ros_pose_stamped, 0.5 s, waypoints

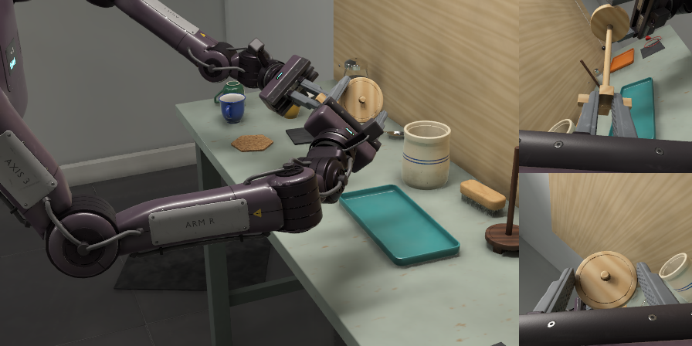R 670 -1 242, 54 81 24, 68 -25 -69, 74. L 641 173 182, 48 -87 -8, -73 -35 -59, 15. Camera 345 -1174 695, 12 90 -43, 99 -15 -4
right_pose: {position: {x: 0.6702, y: -0.0009, z: 0.2416}, orientation: {x: -0.613, y: -0.061, z: -0.498, w: 0.610}}
right_gripper: {position: 0.0737}
left_pose: {position: {x: 0.6413, y: 0.1733, z: 0.1819}, orientation: {x: 0.484, y: -0.551, z: 0.664, w: 0.146}}
left_gripper: {position: 0.0146}

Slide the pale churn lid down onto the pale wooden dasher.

right_pose: {position: {x: 0.6669, y: 0.0377, z: 0.2231}, orientation: {x: -0.612, y: -0.061, z: -0.498, w: 0.611}}
right_gripper: {position: 0.0639}
left_pose: {position: {x: 0.6442, y: 0.1388, z: 0.1972}, orientation: {x: 0.482, y: -0.553, z: 0.663, w: 0.150}}
left_gripper: {position: 0.0000}
